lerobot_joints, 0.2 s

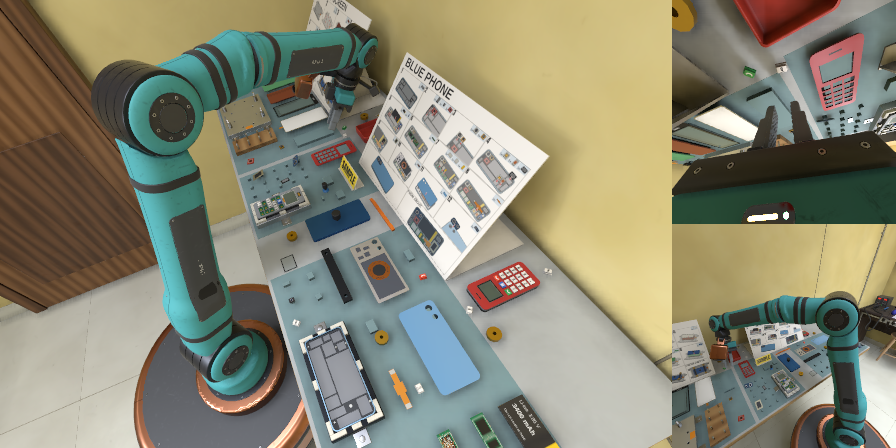R joints -55 14 96 18 88 -138, 374 576 53, -43 -8 -90, 17 -98 0, 20. Camera 496 -282 646, -13 62 -77, 99 2 -15
{"j1.pos": -55.4, "j2.pos": 13.9, "j3.pos": 96.5, "j4.pos": 18.0, "j5.pos": 88.4, "j6.pos": -138.1, "grip.pos": 18}

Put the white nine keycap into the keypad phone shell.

{"j1.pos": -57.5, "j2.pos": 10.7, "j3.pos": 100.1, "j4.pos": 6.6, "j5.pos": 75.4, "j6.pos": -134.5, "grip.pos": 18}
